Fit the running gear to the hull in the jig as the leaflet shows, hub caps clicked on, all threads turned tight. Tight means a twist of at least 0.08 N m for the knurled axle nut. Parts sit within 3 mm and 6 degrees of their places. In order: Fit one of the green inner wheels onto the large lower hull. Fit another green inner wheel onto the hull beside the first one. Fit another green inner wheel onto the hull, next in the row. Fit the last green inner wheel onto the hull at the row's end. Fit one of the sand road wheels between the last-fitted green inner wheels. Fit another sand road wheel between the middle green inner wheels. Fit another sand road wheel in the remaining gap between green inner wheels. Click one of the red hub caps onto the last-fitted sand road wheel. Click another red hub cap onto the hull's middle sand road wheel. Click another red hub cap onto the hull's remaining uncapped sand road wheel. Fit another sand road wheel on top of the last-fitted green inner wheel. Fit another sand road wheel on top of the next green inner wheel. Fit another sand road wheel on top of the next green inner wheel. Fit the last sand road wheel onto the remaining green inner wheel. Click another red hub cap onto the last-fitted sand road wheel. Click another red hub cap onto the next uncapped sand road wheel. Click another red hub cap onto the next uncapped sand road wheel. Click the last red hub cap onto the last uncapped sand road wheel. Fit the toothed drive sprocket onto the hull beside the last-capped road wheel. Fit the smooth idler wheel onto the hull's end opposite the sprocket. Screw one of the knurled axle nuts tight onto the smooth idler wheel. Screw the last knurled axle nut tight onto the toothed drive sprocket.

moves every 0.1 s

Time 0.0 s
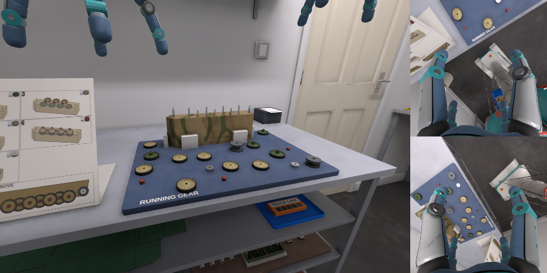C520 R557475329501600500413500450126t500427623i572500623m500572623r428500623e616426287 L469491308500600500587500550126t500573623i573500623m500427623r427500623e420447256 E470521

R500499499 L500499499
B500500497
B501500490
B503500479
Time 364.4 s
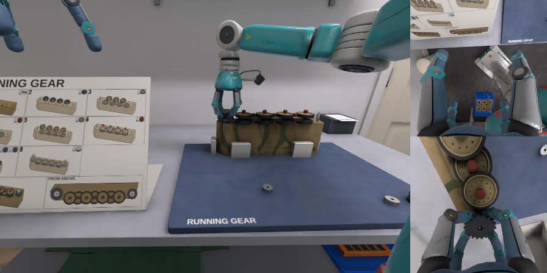C520 R519532383499600499412499453023t500484621i517500621m500521622r482500621e579488344 L451492300500600500574500567126t500573623i573500623m500427623r427500623e414448239 E457521

R501504499i491499496m501487495r506499498
R501504499i491499496m501487495r506499498
R501504499i490499496m501487495r506499498
R501503499500500499500i490499496m501487495r506499498
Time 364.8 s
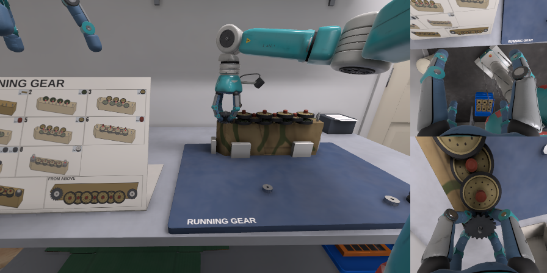C521 R517536381499600499413498451023t500484621i517500621m500521622r482500621e578491343 L451494297500600500573500568126t500573623i573500623m500427623r427500623e415450236 E457521

R501502499i490499496m501487495r505499498
Ri490499496m501487496r505499499
Ri490499495m501487495r505499498
Rt500506498i493499497m501490497r504499499
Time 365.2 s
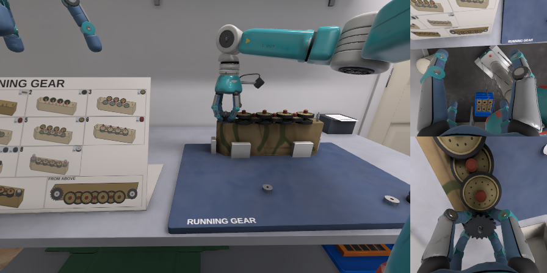C521 R517536381499600499413499451023t500484621i516500621m500521622r482500621e578491343 L451494298500600500573500568126t500573623i573500623m500427623r427500623e415450236 E457521

R501501499t500502499i497500499m500496499r501500499
R501500499t500499500i501500500m500501500r499500500
Rt500497500i502500500m500502500r498500500
Rt500496500i503500500m500503500r497500500
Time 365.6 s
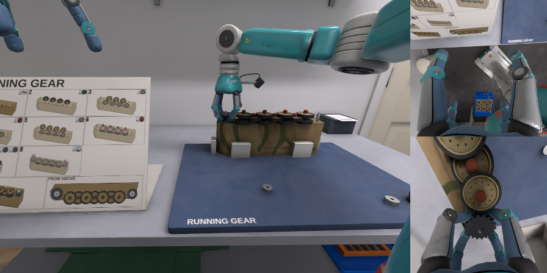C521 R517536381499600499413499451026t500483621i518500621m500522622r481500621e578491343 L451494298500600500573500568126t500573623i573500623m500427623r427500623e415450236 E457521

R501499499t500496500i504500500m500504500r496500500
Rt500484501i515500501m500515501r485500501
Rt500482502i516500502m500519502r480500502
Rt500487502i515500502m500519502r480500502
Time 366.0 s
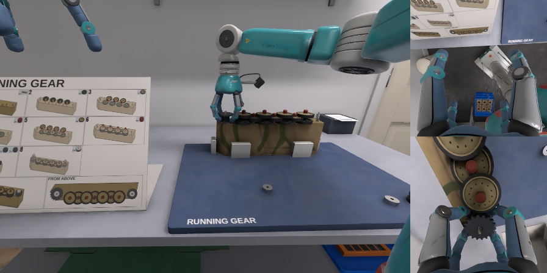C521 R517536381500600499413499451051t500469622i529500622m500533622r469500622e578491343 L451494297500600500573500568126t500573623i573500623m500427623r427500623e415450236 E457521

Rt500495501i507500501m500509501r491500501
Rm500499500r500500501
R500495499m500495500r504500500
R500492499m500495500
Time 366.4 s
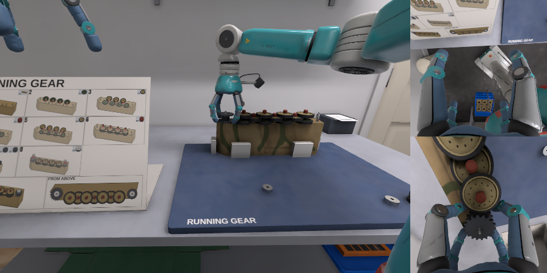C521 R517536381500600499413499451062t500464623i536500623m500539623r462500623e578490343 L451494298500600500573500568126t500573623i573500623m500427623r427500623e415450236 E457521

R500487500
R500484500
R501488499
hold
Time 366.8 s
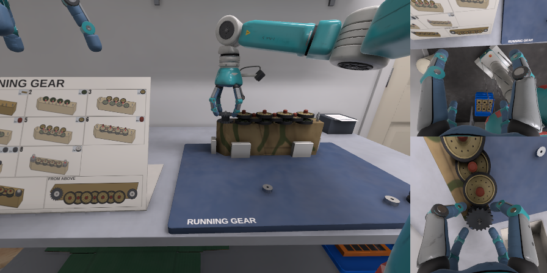C521 R517531381500600499413499451060t500464623i536500623m500537623r464500623e578488343 L451494297500600500573500568126t500573623i573500623m500427623r427500623e415450236 E457521

hold
hold
R504489498500495500500t500502500i497500500m500497500r503500500
R509481494500489500500t500505499i492500498m500491498r508500498
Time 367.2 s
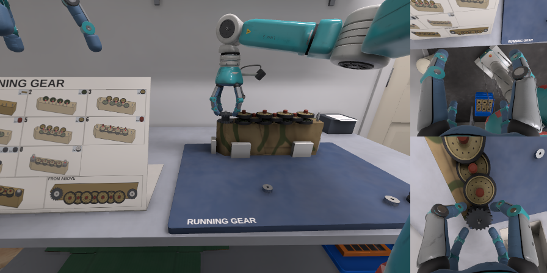C520 R519527383500600499413499450059t500464623i535500623m500536623r464500623e580486344 L451492300500600500574500567126t500573623i573500623m500427623r427500623e414448239 E457521

R521481486500483501500t500501500i498500500m500497500r502500500
R534486478500480500500t500505499i493500499m500492498r507500499
R542492473500479500500t500500501i502500501m500502501r499500501
R545497471500479500500r498500501
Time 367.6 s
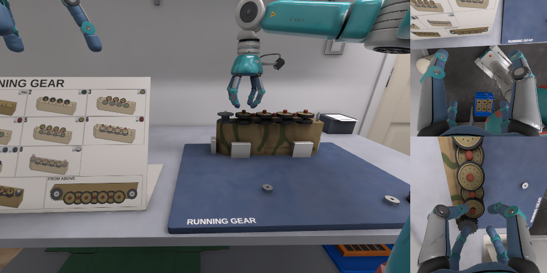C520 R532522374500600500431499428048t500468623i530500622m500529622r470500622e595478338 L451492300500600500574500567126t500573623i573500623m500427623r427500623e414448239 E457521

R545503471500479500500m500504501
R545507472500479500500
R542511473500479500500
R539514474500479500500
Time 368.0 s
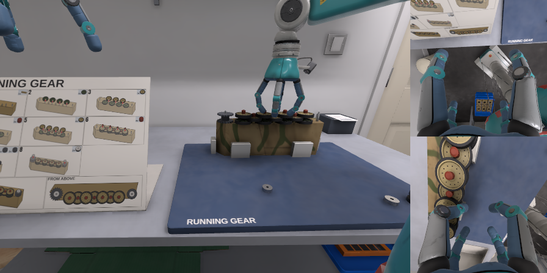C520 R551525362500600500458500409053t500467623i533500623m500533623r467500623e610454323 L451492300500600500574500567126t500573623i573500623m500427623r427500623e414448239 E457521

R540516475500480500500e491435468
R542516475500480500500
R544517474501479500500
R544518473501478500500
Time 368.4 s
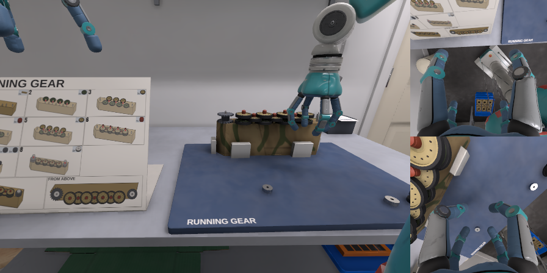C520 R569534350500600500487500401053t500467623i533500623m500533623r467500623e606432310 L451492300500600500574500567126t500573623i573500623m500427623r427500623e414448239 E457521

R543518473500478500500
R543518474500478499500
R543518474500478499500
R543518472500478499500
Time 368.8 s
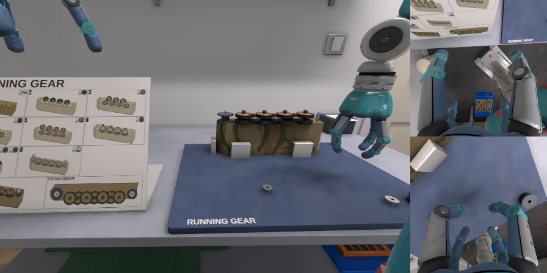C521 R586544337500600500522500402053t500467623i533500623m500533623r467500623e606429303 L451494298500600500573500568126t500573623i573500623m500427623r427500623e415450236 E457521

R543518472500478499500
R543518473500478499500
R539516476500478500500
R534514478500479499500
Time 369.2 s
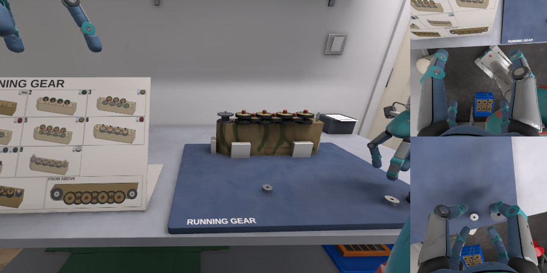C521 R604552326500600500553500415053t500467623i533500623m500533623r467500623e609431301 L451494298500600500573500568126t500573623i573500623m500427623r427500623e415450236 E457521

R525512483500484499500
R517510489500490499500
R509507495500495500500
R504504498499498500500
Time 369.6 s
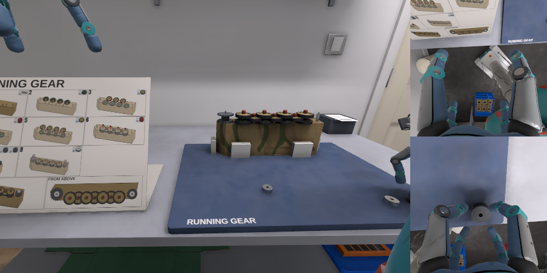C521 R612557321500600500566500425053t500467623i533500623m500533623r467500623e612434302 L451494298500600500573500568126t500573623i573500623m500427623r427500623e415450236 E457521

R501501499
hold
R500499500
hold
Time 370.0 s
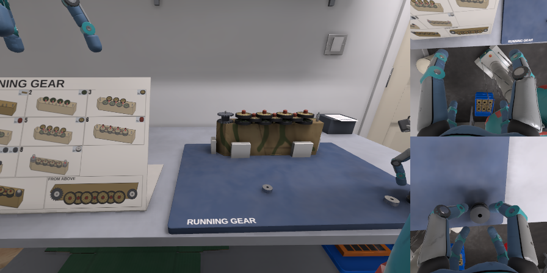C521 R612558321501600499567499425053t500467623i533500623m500533623r467500623e612434302 L451494298500600500573500568126t500573623i573500623m500427623r427500623e415450236 E457521

hold
hold
R501504500t500506500i495500500m500495500r505500500
R503509499
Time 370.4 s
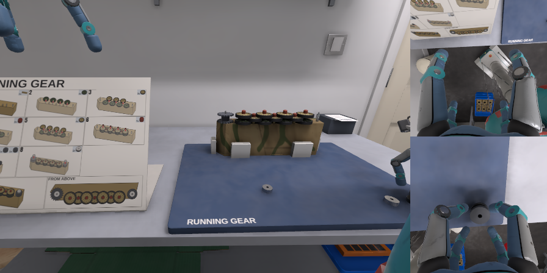C521 R612559321501600499567499425051t500468624i532500623m500532623r468500623e612435303 L451494297500600500573500568126t500573623i573500623m500427623r427500623e415450236 E457521

R503511500t500506500i495500500m500495500r505500500
R501509500t500506500i495500500m500495500r505500500
R500506499t500506500i495500500m500495500r505500500
R500504499t500506500i495500500m500495500r505500500
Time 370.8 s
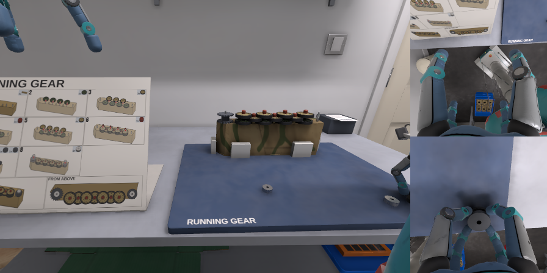C521 R613563321501600499567499425037t500476624i526500623m500526623r474500623e612438307 L451494298500600500573500568126t500573623i573500623m500427623r427500623e415450236 E457521

Rt500501500i495500500m500499500r506500500
Ri501500500r506500500
Rt500505498i495500498m500493498r505500498
Rt500510496i489500495m500487495r511500495
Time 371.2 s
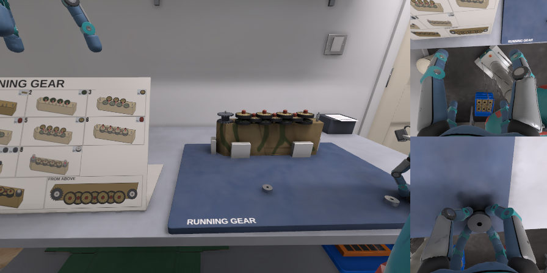C521 R613564321501600499567499425034t500478624i525500623m500525624r477500624e611439308 L451494297500600500573500568126t500573623i573500623m500427623r427500623e415450236 E457521

hold
hold
R501493500500498500500
R500487502500494500500
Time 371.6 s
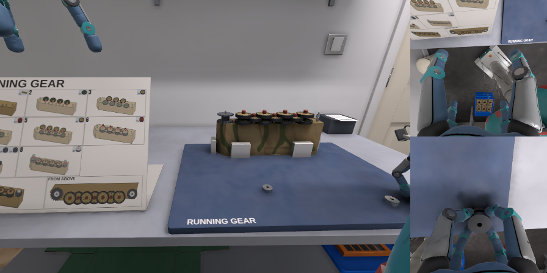C521 R613563321501600499567499426031t500479623i523500623m500524623r478500623e612438307 L451494298500600500573500568126t500573623i573500623m500427623r427500623e415450236 E457521

R496481510500483500500
R492477519500473500500
R488474530500468500500
R485474538500467501500
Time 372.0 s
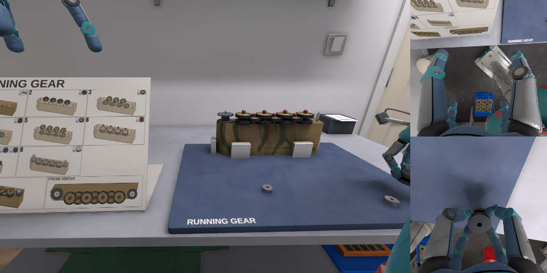C521 R609554329501600500589499454031t500479623i523500623m500524623r478500623e614434299 L451494297500600500573500568126t500573623i573500623m500427623r427500623e415450236 E457521

R483473542500467501500
R483473542500467500500
R483474542500467500500
R483474542500467500500
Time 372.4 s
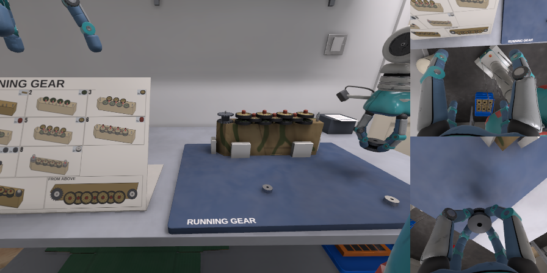C521 R602542348500600500600500503031t500479623i523500623m500524623r478500623e616437299 L451494297500600500573500568126t500573623i573500623m500427623r427500623e415450236 E457521

R483473542500468500500
R483473542500467500500
R483473542500467500500
R484475541500467500500
